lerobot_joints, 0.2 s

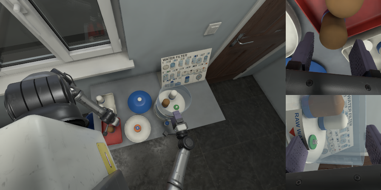R joints 12 3 -36 64 104 -42 -16, 444 85 1033, 27 95 -17, 5 17 98, 94. L joints -19 47 -57 99 8 -50 96, 73 288 883, 0 0 -100, -55 84 0, 58. Torso joints 696. Base. Head 60 69. Camera 188 48 1819, 18 31 -93, 87 -50 0
{"right_j1.pos": 11.6, "right_j2.pos": 2.7, "right_j3.pos": -35.7, "right_j4.pos": 63.9, "right_j5.pos": 104.3, "right_j6.pos": -41.8, "right_j7.pos": -15.6, "right_grip.pos": 100, "left_j1.pos": -19.5, "left_j2.pos": 46.9, "left_j3.pos": -56.6, "left_j4.pos": 99.5, "left_j5.pos": 7.8, "left_j6.pos": -50.1, "left_j7.pos": 96.1, "left_grip.pos": 62, "t1.pos": 696.1, "forward.pos": 0.0, "left.pos": 0.0, "turn_left.pos": 0.0, "pan.pos": 60.2, "tilt.pos": 68.8}

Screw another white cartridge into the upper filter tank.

{"right_j1.pos": 11.5, "right_j2.pos": 3.0, "right_j3.pos": -36.1, "right_j4.pos": 64.0, "right_j5.pos": 103.5, "right_j6.pos": -41.1, "right_j7.pos": -15.1, "right_grip.pos": 100, "left_j1.pos": -21.2, "left_j2.pos": 51.9, "left_j3.pos": -56.5, "left_j4.pos": 103.6, "left_j5.pos": 8.1, "left_j6.pos": -49.3, "left_j7.pos": 97.9, "left_grip.pos": 66, "t1.pos": 695.4, "forward.pos": 0.0, "left.pos": 0.0, "turn_left.pos": 0.0, "pan.pos": 60.1, "tilt.pos": 68.8}
